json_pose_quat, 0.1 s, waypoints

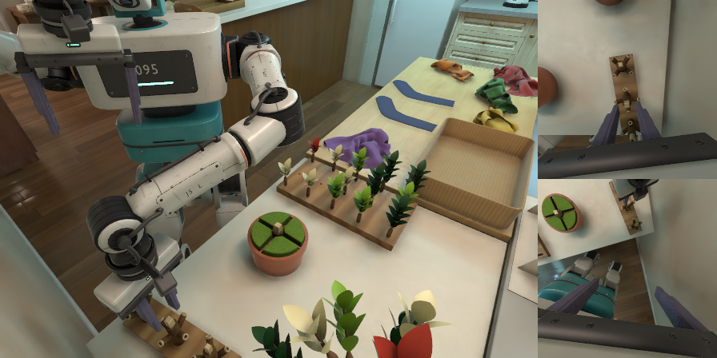R 285 -75 428, -9 -17 -98, 36 -92 12, 128. L 530 18 140, 1 0 -100, 81 -59 1, 36. Base. Camera 808 201 694, -76 7 -65, 11 99 -2
{"right": {"position": [0.285, -0.075, 0.428], "rotation": [0.074, 0.979, 0.180, -0.060], "gripper": 0.128}, "left": {"position": [0.530, 0.018, 0.140], "rotation": [0.002, 0.892, 0.453, 0.004], "gripper": 0.036}, "base": [0.000, 0.000, 0.000]}

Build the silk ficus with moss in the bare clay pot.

{"right": {"position": [0.286, -0.076, 0.428], "rotation": [0.070, 0.980, 0.178, -0.057]}, "left": {"position": [0.529, 0.017, 0.110]}, "base": [0.001, 0.000, 0.000]}
